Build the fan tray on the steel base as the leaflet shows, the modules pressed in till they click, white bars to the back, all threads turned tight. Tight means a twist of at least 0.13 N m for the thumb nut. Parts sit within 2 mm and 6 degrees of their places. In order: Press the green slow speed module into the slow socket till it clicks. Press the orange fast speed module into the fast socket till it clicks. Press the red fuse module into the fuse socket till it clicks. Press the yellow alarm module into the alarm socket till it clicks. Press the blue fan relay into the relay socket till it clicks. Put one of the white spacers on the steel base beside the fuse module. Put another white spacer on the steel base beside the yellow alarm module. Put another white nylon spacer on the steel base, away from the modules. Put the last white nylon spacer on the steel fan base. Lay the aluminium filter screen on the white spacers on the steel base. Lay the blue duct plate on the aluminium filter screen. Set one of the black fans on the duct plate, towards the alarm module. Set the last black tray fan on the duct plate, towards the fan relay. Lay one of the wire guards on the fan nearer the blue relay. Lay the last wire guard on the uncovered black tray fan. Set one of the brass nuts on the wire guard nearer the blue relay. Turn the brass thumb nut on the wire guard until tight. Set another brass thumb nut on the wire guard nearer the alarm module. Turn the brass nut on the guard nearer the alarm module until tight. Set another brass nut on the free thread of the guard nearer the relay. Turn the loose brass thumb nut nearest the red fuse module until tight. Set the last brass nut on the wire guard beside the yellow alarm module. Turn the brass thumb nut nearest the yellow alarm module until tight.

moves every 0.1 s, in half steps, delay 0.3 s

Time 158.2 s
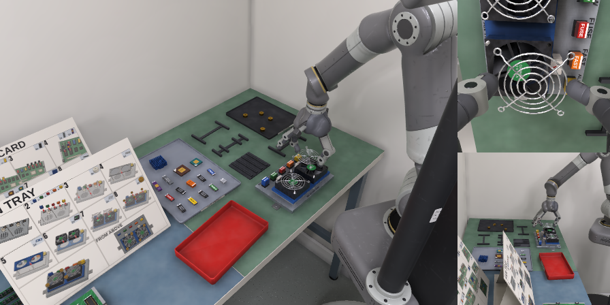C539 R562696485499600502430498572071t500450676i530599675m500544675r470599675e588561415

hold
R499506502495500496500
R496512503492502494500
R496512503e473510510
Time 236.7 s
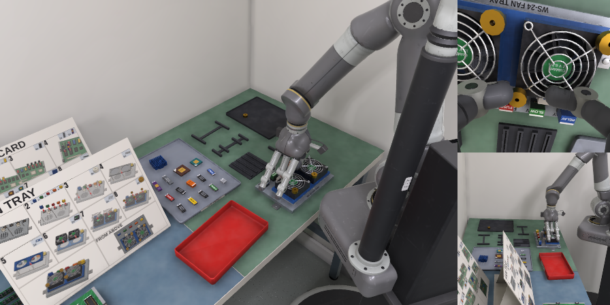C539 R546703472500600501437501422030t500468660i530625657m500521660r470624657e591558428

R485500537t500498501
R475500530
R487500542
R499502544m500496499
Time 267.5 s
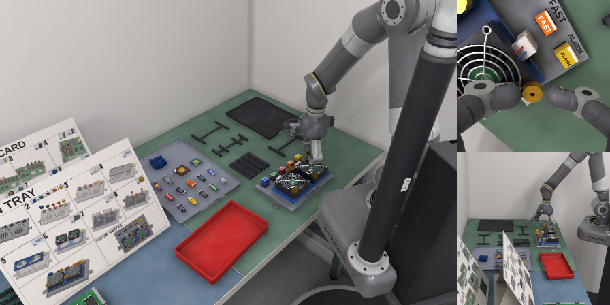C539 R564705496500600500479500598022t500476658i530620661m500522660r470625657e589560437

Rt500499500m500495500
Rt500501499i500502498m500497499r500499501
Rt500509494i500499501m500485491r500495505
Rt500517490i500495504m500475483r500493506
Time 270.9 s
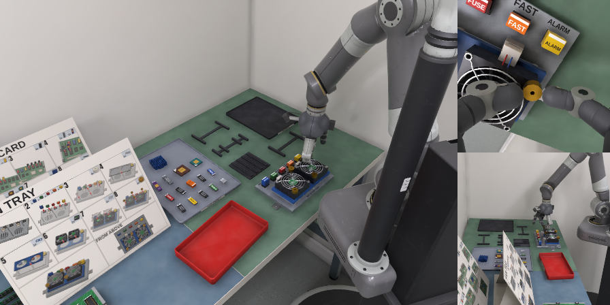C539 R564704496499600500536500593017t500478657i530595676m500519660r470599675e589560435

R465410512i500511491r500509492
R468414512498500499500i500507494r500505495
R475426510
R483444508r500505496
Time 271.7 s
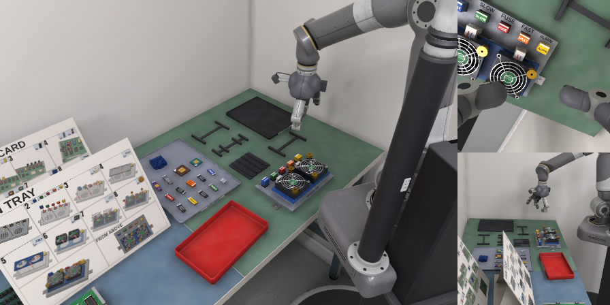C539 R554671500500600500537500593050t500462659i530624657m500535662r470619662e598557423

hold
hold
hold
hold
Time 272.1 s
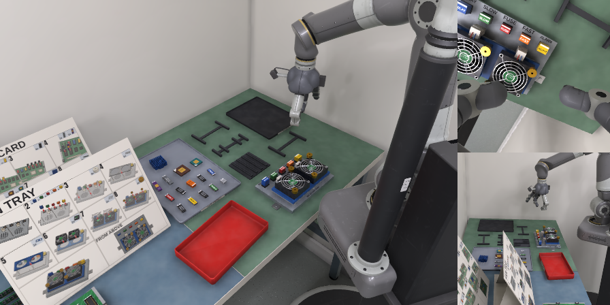C539 R553667501500600500536500593050t500462659i530624657m500535662r470624658e599557423

hold
hold
hold
hold
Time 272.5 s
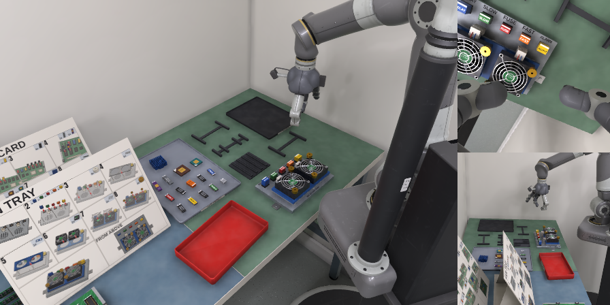C539 R553667501500600500536500593050t500462659i530624657m500535662r470625657e598557423

hold
hold
hold
hold
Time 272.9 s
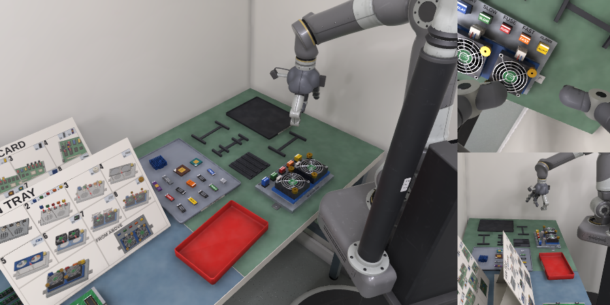C539 R553667501500600500536500593050t500462659i530624657m500535662r470625657e598557423

done
